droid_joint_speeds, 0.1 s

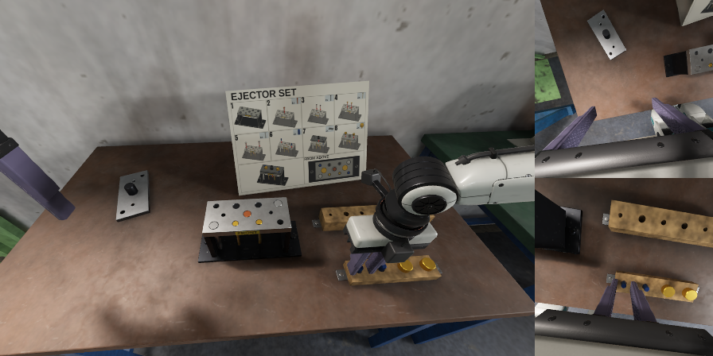R joints 110 49 -126 128 88 -66 72, 344 -206 42, 0 0 -100, 7 -100 0, 30. L joints 122 78 -96 116 -72 110 -139, 346 373 249, 0 0 -100, 0 -100 0, 128. Torso joints 355. Base. Camera 151 0 507, 71 0 -71, 0 -100 0

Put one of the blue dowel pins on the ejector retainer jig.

[0.03, -0.02, -0.04, 0.00, 0.01, 0.03, 0.00, 0.77, 0.00, 0.00, 0.00, 0.00, 0.00, 0.00, 0.00, 0.00, 0.000, 0.000, 0.000, 0.00]
